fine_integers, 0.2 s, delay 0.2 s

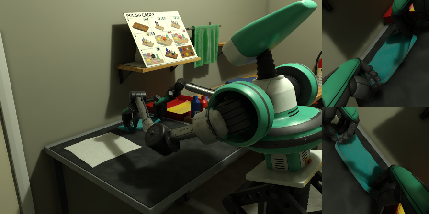R 717 -113 825, 5 0 -100, 93 36 5, 0, tips 17 45 122, 22 58 126, 4 54 123, -12 52 122, -28 53 109. L 720 71 826, 6 0 -100, -91 40 -6, 0, tips 17 -45 122, 22 -58 126, 4 -57 124, -12 -54 122, -28 -55 109. Base. Camera -336 963 1365, 66 -68 -30, -72 -69 -3
71687,-11270,82491,17468,25582,473,0,1690,4529,12182,2206,5773,12562,376,5368,12344,-1250,5176,12203,-2763,5332,10915,71973,7118,82616,-16929,25872,-522,0,1656,-4480,12168,2152,-5836,12563,442,-5713,12436,-1227,-5364,12171,-2804,-5539,10928,0,0,0

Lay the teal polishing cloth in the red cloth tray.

71522,-11111,86002,17012,25133,1072,0,1865,6445,11264,1987,4046,11948,476,4868,12144,-1251,4926,12206,-2765,5206,10916,71662,7209,86117,-16590,25329,-1153,0,1861,-6456,11262,2027,-4239,11948,409,-5004,12176,-1227,-5239,12171,-2703,-5437,10927,-10,-2,2
